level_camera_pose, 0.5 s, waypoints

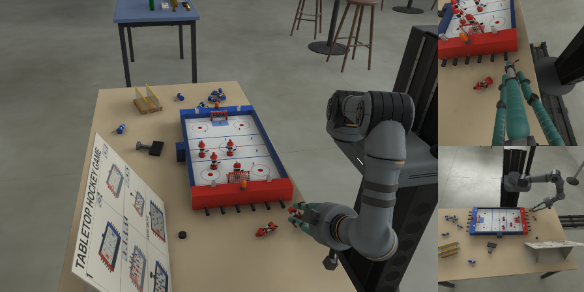R 226 693 714, -26 56 78, 74 -41 54, 30. Base. Camera 739, 1 55 83, 100 -1 0
R556673429474556578574459554030 B500500500

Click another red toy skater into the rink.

R555662433477568569573465559022
